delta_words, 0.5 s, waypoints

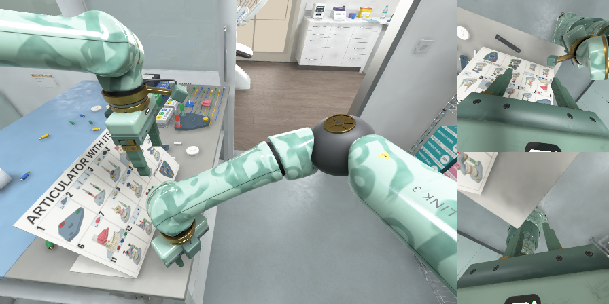R -99 505 189, 0 100 -1, 69 0 72, 40. L -168 286 309, 1 100 1, 0 1 -100, 80. Base. Head 0 42. Camera 605, 0 67 74, 100 0 0

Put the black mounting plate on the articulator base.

R right 0 tipaway 0 L left 183 up 22 away 17 cw 11 B500500500
